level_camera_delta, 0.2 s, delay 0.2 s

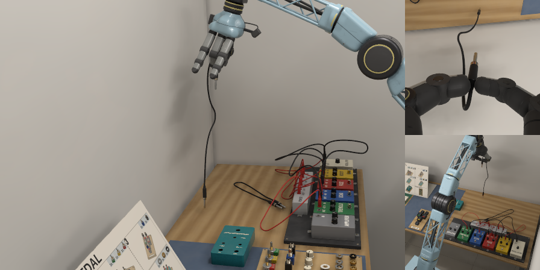R 35 235 1614, -30 95 8, -39 -4 -92, 4, tips 0 -15 159, 30 107 171, 0 13 161, -30 103 174. Base. Camera 722, -1 27 96, 100 5 0

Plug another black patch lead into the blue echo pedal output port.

R492539482497504498496t500514491i500502499m500479487r500505497 B500500500
